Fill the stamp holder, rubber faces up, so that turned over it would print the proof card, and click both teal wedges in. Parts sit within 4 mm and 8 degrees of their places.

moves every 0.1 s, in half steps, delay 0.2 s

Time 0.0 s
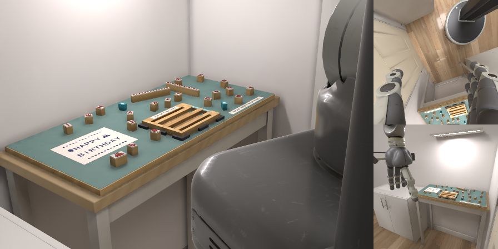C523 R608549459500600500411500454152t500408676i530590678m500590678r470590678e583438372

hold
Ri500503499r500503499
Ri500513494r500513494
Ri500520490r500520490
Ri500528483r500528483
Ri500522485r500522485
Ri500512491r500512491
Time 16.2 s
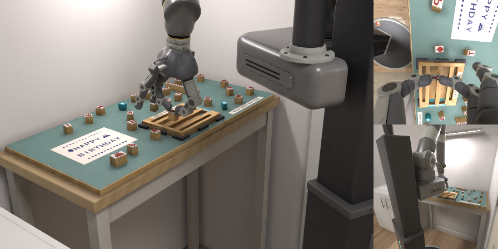C523 R487611537491599507422488561014t500479658i530595676m500517660r470595676e522448524

hold
R503508497502500501500
R505518496504500505500
R503518497506500507500
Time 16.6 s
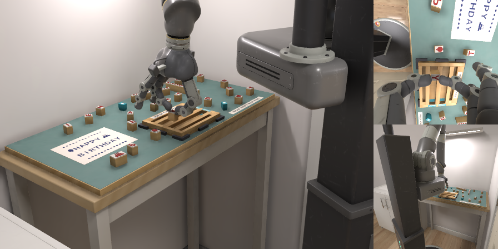C523 R487611537491599507422488562014t500479658i530595676m500517660r470595676e522448524

R499508502506502507500
R497506503506502505500
R501510502
R500512500499500498500
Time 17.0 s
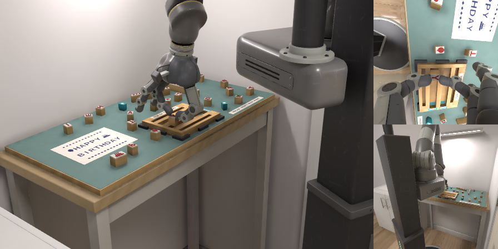C523 R487615537486598511423482562014t500479658i530595676m500517660r470595676e510451510

R500506500496500495500
R502506499493500492500
R500506500493500492500
R494504502494500493500
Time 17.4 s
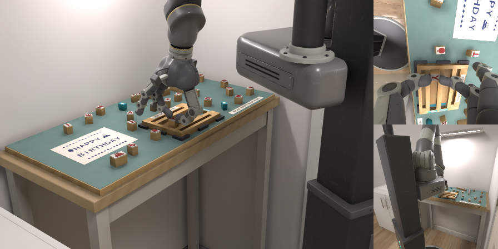C523 R487617537489599510423485562014t500479658i530595676m500517660r470595676e510452512

R494504500494500495500e527508557
R496506499t500504498m500494497e512508534
R498506501t500501499m500498499e499506511
R500504500t500499500m500501500e496504499
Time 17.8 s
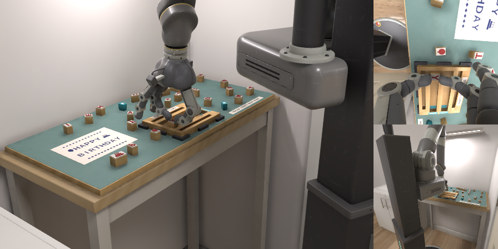C523 R486618537493600506422491562014t500479658i530595676m500517660r470595676e516453526

Rt500497500m500503500
R500502500
Rt500499500i500510495r500510495
Ri500520489r500520489
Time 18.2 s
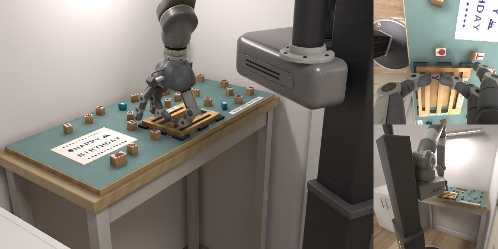C523 R486619537493600506422491562017t500478658i530595676m500518660r470595676e516454527

R500498500t500501500i500518490r500518490
R502492499i500515490r500515490
R502484501500498500500t500496500i500512492m500505500r500512492
R507478508500496500500i500510493r500510493
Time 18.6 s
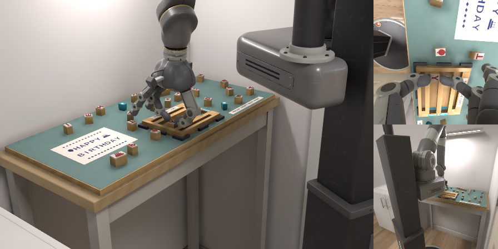C523 R486618537493600506422491562019t500477658i530612666m500520660r470612666e516454527

R519474522500490500500i500507495m500505500r500507495
R539478547499478498500e563488544
R556484569498468499500t500499500i500501499r500501499e575494555
R563492579498466499500e576500559
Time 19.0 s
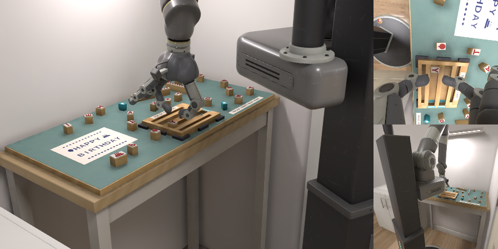C523 R489613540493600506418491557027t500474658i530624658m500524660r470624658e523451530

R566498581499464498500e573506556
R565502579499462498500e571510548
R565502579499462498500e571512544
R566500583499462498500e578514544
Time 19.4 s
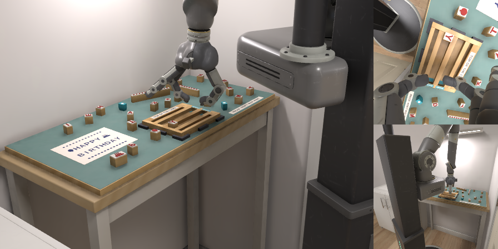C523 R503612557493600503406493534029t500473658i530625657m500525660r470625657e539451542

R569498586499460496500e586518545
R572500589499458496500e594524543
R576500594501456498500e595528539
R579500598501456498500
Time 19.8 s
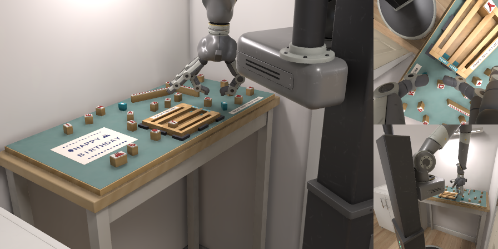C523 R518612576495600500400495504029t500473658i530625657m500525660r470625657e557454552

R580500599501454498500
R580502599501454498500
R570506588501460498500
R559510572501466498500
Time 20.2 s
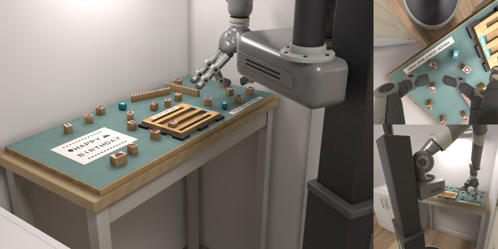C523 R535612597496600499405496470029t500473658i530625657m500525660r470625657e578461559

R537514547501476498500
R517516522
R504512507502498499500
R500508500
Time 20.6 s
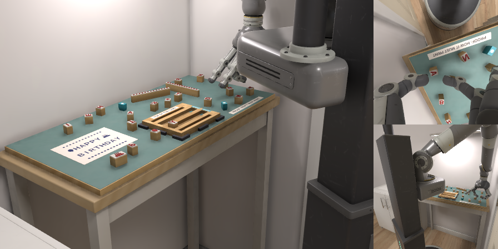C523 R547615611498600498413497450029t500473658i530625657m500525660r470625657e589470564

hold
hold
hold
R499512498500496500500
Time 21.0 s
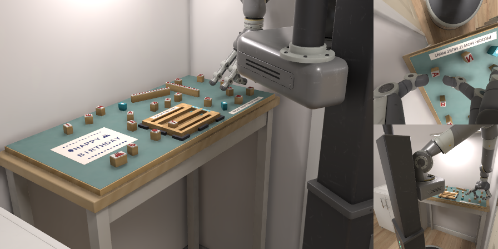C523 R547616611498600499413498450029t500473658i530625657m500525660r470625657e589470564

R499522498500494500500
R500524500
R500516500t500505500m500496500
R500510500m500495500
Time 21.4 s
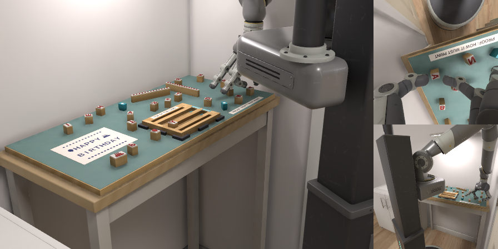C523 R547620611498600499415498448029t500473658i530625657m500525660r470625657e588472566

R500506500t500505500m500495500
Rt500503500m500495500
Rt500499500m500495500
Ri500499501m500498499r500499501
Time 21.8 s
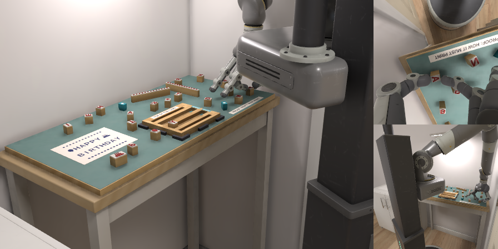C523 R547621611498600499415498448020t500478658i530625657m500521660r470625657e588474567

Rt500501499i500496503m500496497r500496503
Rt500504498i500493506m500494496r500493506
Rt500502498i500493506m500497498r500493506
Rt500503499i500492506m500497500r500492506
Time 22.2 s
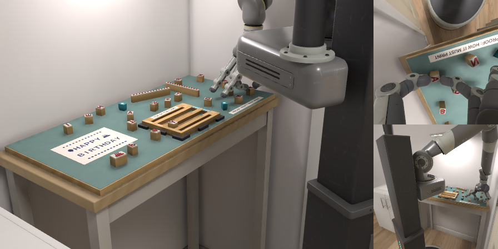C523 R547621611498600499415498448018t500477657i530622659m500518659r470622659e588473567

Rt500503499i500492506r500492506
Ri500495504r500495504
R500498500i500495503m500496499r500495503
R500494500t500503499i500498501r500498501
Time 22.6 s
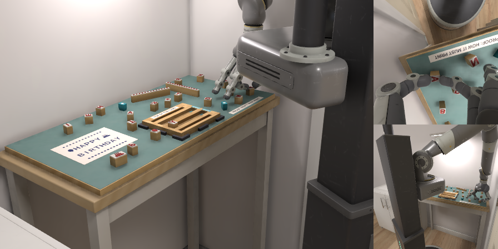C523 R547621611498600499415498448016t500478657i530613667m500518659r470613667e588473567

R500488500i500501499r500501499
R499478498t500504499i500498501m500496499r500498501
R493466492500504500500i500496503r500496502
R484460480500510500500t500505499i500494504m500494498r500494504
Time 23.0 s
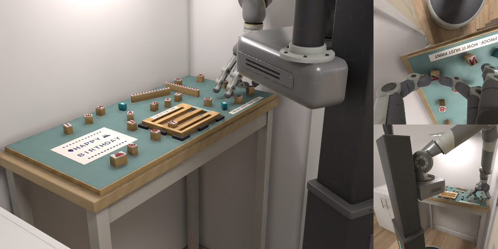C523 R547619611498600499415498448015t500479657i530611668m500517659r470611668e588472566

R464464456500522500500t500505498i500494503m500492497r500493504
R442472432498534501500i500496502r500492504
R428486413499542502500i500495502r500494503e445460475
R423496404499546502500i500494503m500492496r500494503e432464476
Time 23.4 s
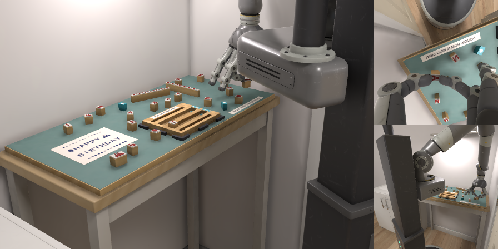C523 R539611602498600499407497462014t500479658i530603672m500517661r470602673e582463560

R423500402499548502500i500494503r500495502e421466473
R421500402499550502500i500494503r500496502e413468467
R424500406499548502500e410472464
R427498409501546502500e409476460
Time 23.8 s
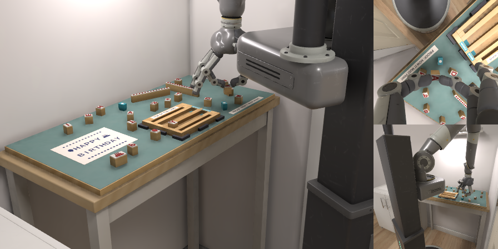C523 R524610583496600500400496493014t500479658i530598675m500517661r470596675e570456556

R431500416501542502500e412480455
R437500421499540502500
R440500424499538502500
R443500427501536502500
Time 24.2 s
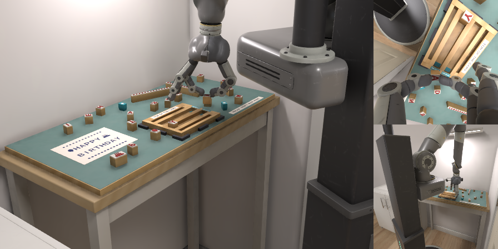C523 R506610562494600502405494530014t500479658i530595676m500517661r470595676e545450544

R442502430501534502500e433494449
R447504432501532502500e443498456
R456504442501528502500e450500457
R468504462499520502500e463502465
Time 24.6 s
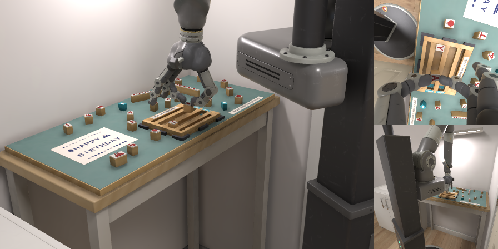C523 R495611548494600504415493552014t500479658i530595676m500517661r470595676e533449535

R484504482498510501500e481502485
Re493502498
Re501500502
R500500500
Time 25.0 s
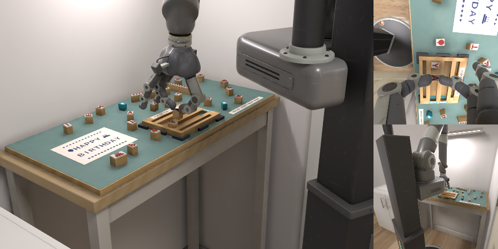C523 R489611541494600504422493562014t500479658i530595676m500517661r470595676e524449527

hold
hold
R502506499506502505500e482500480
R501514498509502510500
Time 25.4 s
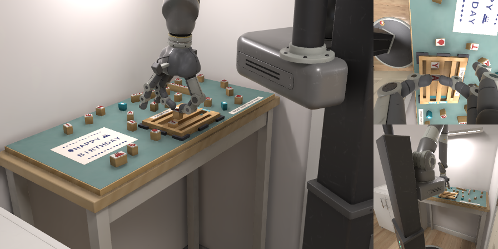C523 R489612541494600504422493562014t500479658i530595676m500517661r470595676e524449527

R500516494510500512500
R499514496507500508500
R500512500
R502512501499500498500
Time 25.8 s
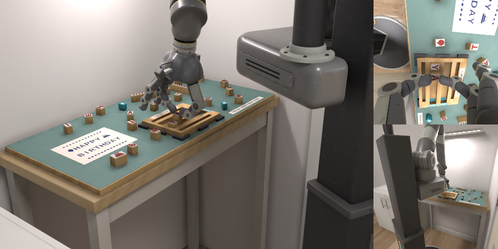C523 R489614540487599510423484562014t500479658i530595676m500517661r470595676e517450520

R501508502496500495500
R500506500493500492500
R498506501492500488500
R496506501493500492500
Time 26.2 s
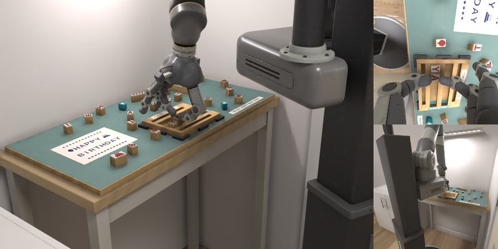C523 R489617540489599508423486562014t500479658i530595676m500517661r470595676e514452519

R496506499r500499500
R497506497498500499500t500502499m500496498
R498506499t500499500m500501500r500501500
R500504500500500500500t500498500m500502500r500501500
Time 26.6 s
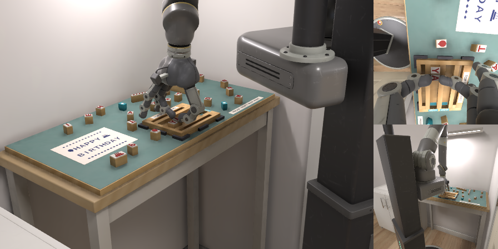C523 R489618540495600504422493562014t500479658i530595676m500517661r470594676e518454529

Rt500497500m500503500
hold
Rt500499500i500510495m500502500r500509495
Rt500501500i500517491r500517491
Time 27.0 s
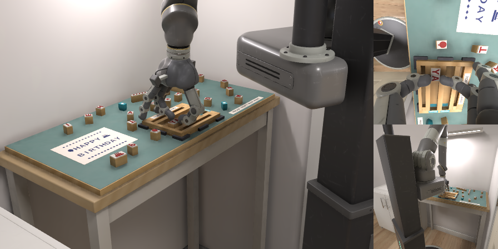C523 R489619540495600504422493562018t500477658i530595676m500519661r470596676e517454529

R500494500t500501500i500520488r500517490
R500488500t500499500i500516489m500501499r500516489
R504480507500498500500t500496500i500513490m500504499r500513490
R507474517i500509492r500511491
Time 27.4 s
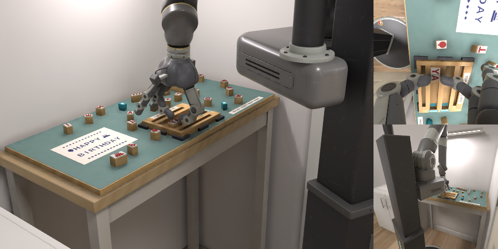C523 R489618540495600505422493562019t500477658i530612667m500520661r470612668e517454529

R519476544500496500500i500506495m500503500
R536482573500492500500
R547490595501488502500r500503497
R550496606501486502500e571510558
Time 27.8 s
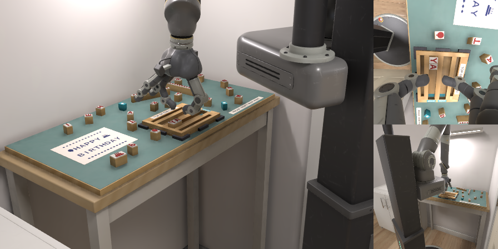C523 R492613547495600505420493560027t500474658i530624658m500524660r470622659e525451532

R553500609500486500500r500504496e572516560
R552500612500488500500e579520562
R550504604500488500500r500504496e573524556
R543510589501488502500r500503497e560528547
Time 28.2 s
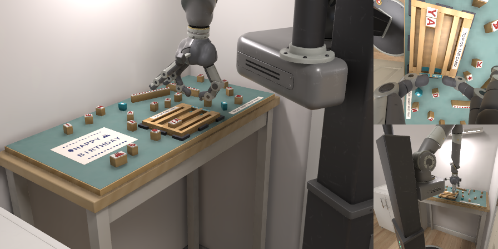C523 R503612570494600504415492552027t500473658i530624657m500524660r470622660e541453545

R528512560
R515514529
R505514509502498499500
R501510502r500503497
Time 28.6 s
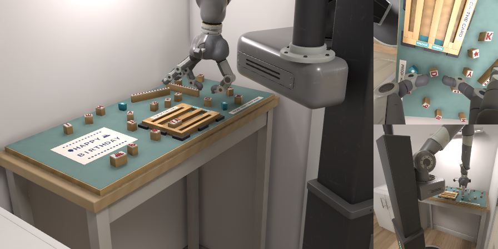C523 R511615587493600503412492546027t500473658i530624657m500524660r470621660e555459557

hold
R500500500
Rr500503497
hold
Rr500503497
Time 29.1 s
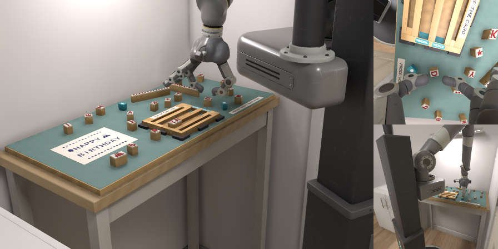C523 R511616587493600504411492545027t500473658i530624657m500524660r470620661e554460557

R502508499500496500500r500503497
R502518499498490501500r500503497
R502522499498490501500r500507494
R502520499t500501500m500499500
R499514498t500505500m500495500
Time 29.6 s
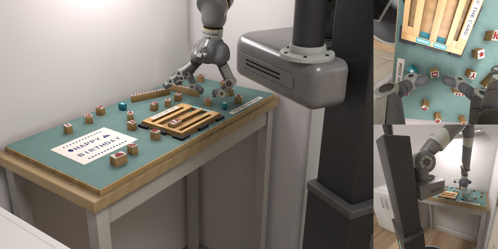C523 R511618587493600503410492542027t500473658i530624657m500524660r470617663e554461558

R499508498r500503497
R500504500m500495500
Rt500503500m500495500
Rt500503500m500495500
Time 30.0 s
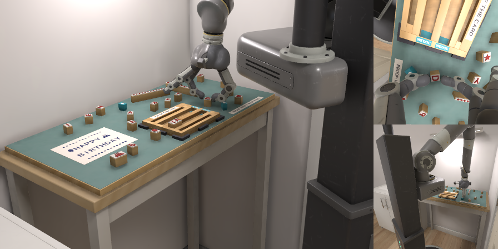C523 R511621587492600503409492540021t500476658i530624657m500521660r470624657e553464560

Rt500499500m500499500
R499502498500500500500t500501499i500497502m500497498r500497503
Ri500494505m500496497r500493506
R500500500t500503499i500493506m500495498
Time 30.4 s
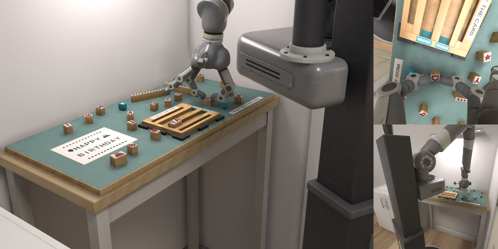C523 R512621587493600503409492540017t500478658i530624657m500518660r470625657e553464560

R500496500i500492506r500494505
R500490500i500492506r500494505
R500482500t500503499i500493505m500496499r500494504
R499470498500504500500t500504498i500492505m500495498r500496503
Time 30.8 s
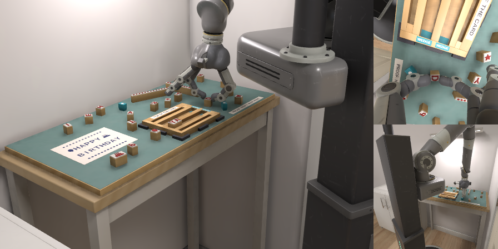C523 R512621587493600503409492540015t500478657i530617663m500516659r470618663e553463560

R498460494500510500500t500505498i500493505m500494498r500497502
R494462485500530500500i500492505m500493497r500494504
R488470474500554500500t500505498i500492504m500492497
R483480465500572500500i500495503r500493504
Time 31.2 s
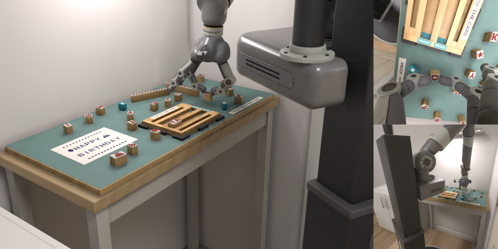C523 R511613586493600504412492546014t500479658i530607670m500516660r470612667e554457555

R483492463502584499500t500506497i500495502r500494503
R482500461502588499500i500494503m500492496r500494503
R480500460500588500500i500496502r500494503
R482498460500588500500i500496502r500494503
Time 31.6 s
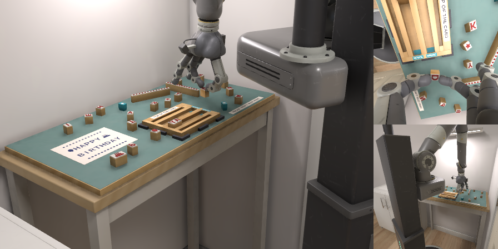C523 R508610579496600508451491587014t500479658i530599674m500516660r470603672e540452543

R482500461502588499500
R482500461502588499500r500495502
R482500460502588499500
R482500461502588499500e452504452
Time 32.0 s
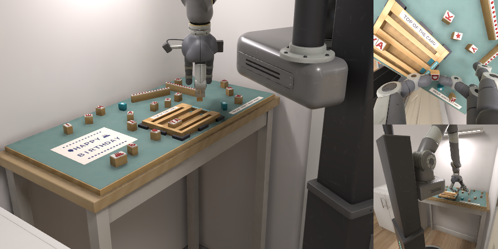C523 R504610570501600509516491598014t500479658i530595676m500516660r470597675e526451532

R482500461501588498500
R482500461501588498500
R480500462500588500500
R480500462500588500500
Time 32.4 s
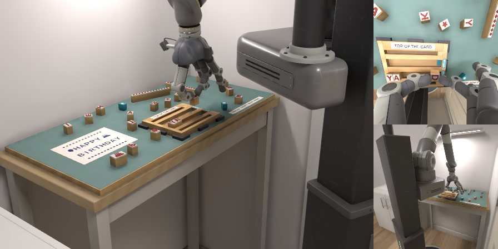C523 R501610563507599507569490572014t500479658i530595676m500516660r470595676e518451524

R483500463499588498500
R484500461499588498500
R482500461499588498500e478506469
R483502465500582500500e482506474
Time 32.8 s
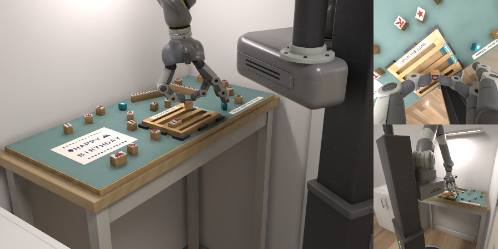C523 R497610554511599501599489513014t500479658i530595676m500516660r470595676e510453514

R486502469500576500500e484506475
R491504476499558498500e489506483
R494504485499532498500e491506492
R498504492500514500500
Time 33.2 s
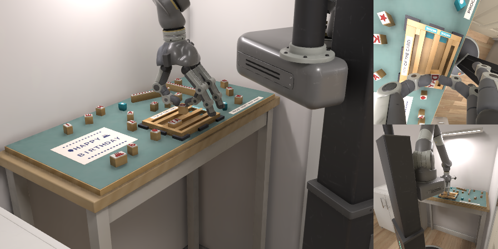C523 R493610546510599494587489451014t500479658i530595676m500516660r470595676e506454508

R499504498
hold
hold
hold
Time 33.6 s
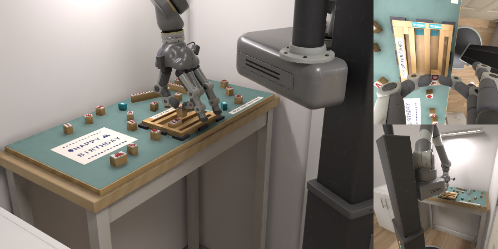C523 R492611544510599493577488438014t500479658i530595676m500516660r470595676e504455507

R501510502497500497500
R501520502494500495500
R499524502
R498518501
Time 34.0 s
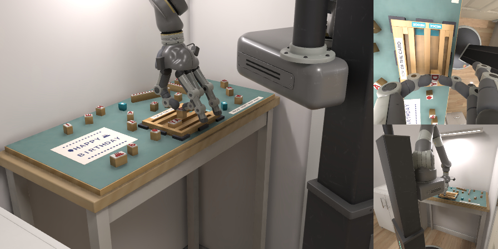C523 R492614544511599491577485438014t500479658i530595676m500516660r470595676e502458508

R502510499502500501500
R502504499504500507500
R501504496507500510500
R501506496509500510500
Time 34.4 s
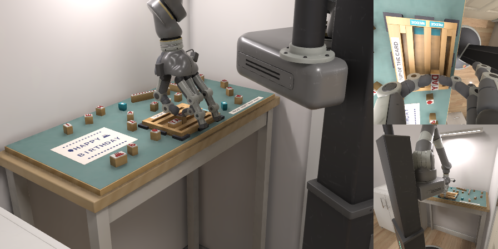C523 R492617544510599492578487438014t500479658i530595676m500516660r470595676e502459510

R501506496506500507500
R499506496t500504498m500494497
R500506500501500502500t500501499m500498499
R500506500t500499500m500501500
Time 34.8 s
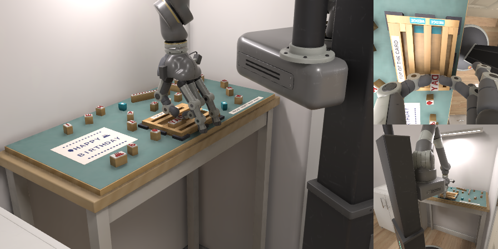C523 R492618543505600496578494438014t500479658i530595676m500516661r470595676e504457511

Rt500498500m500502500
Rt500497500m500503500
Ri500502499m500503500r500502499
Rt500499500i500516492r500515492
